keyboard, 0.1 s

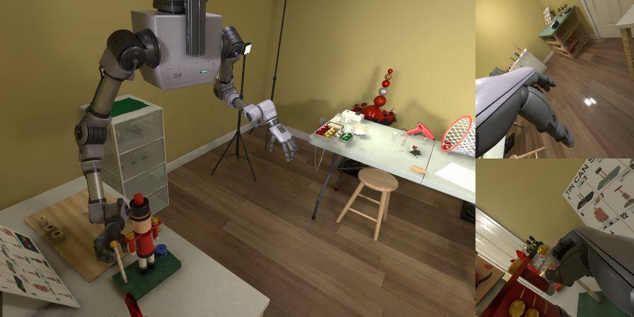R -316 729 606, 75 -1 -66, -66 -6 -75, 22, tips 15 28 124, 22 65 126, 5 65 125, -11 40 66, -27 38 59. L 252 659 1166, 15 99 1, -64 9 76, 96, tips 15 12 123, 26 -105 124, 5 -106 125, -16 -106 122, -40 -102 103. Base. Camera 898, 4 51 86, 100 -7 0

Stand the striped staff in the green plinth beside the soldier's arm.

R> a3 f1 w2 l1
